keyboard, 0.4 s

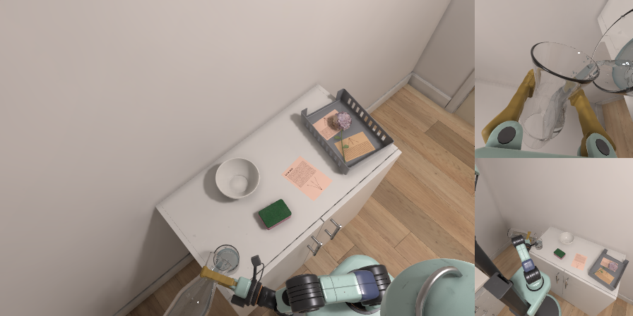R -143 1029 175, -93 0 36, 0 100 0, 53. Camera 1965, -5 88 46, 100 6 0

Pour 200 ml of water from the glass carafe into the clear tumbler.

> a1 f1 s2 i3 l2 x9
